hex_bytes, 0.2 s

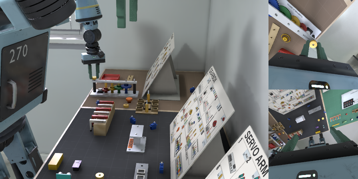R -17 121 857, 0 100 0, -24 0 -97, 110. L -204 503 1543, 0 100 1, -93 0 -36, 25. Base. Camera 600, 0 35 94, 100 0 0

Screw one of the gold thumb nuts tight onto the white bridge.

8008008008008008000008007FE80080A7FBD4CE0D800800800
